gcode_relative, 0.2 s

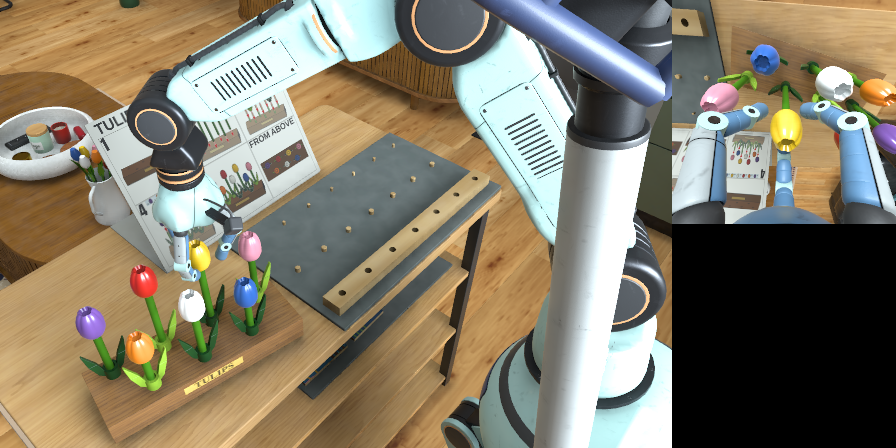R 433 259 200, 0 0 -100, 47 88 0, 42, tips 0 -29 146, 25 15 146, -25 14 146. Base. Camera -118 590 833, 48 -55 -68, -76 -65 0

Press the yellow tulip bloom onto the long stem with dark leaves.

G91 G1 X0.0 Y0.0 Z0.0 A0.0 B0.0 C0.0 S42.7
M100 (index) 1.6 0.5 0.4
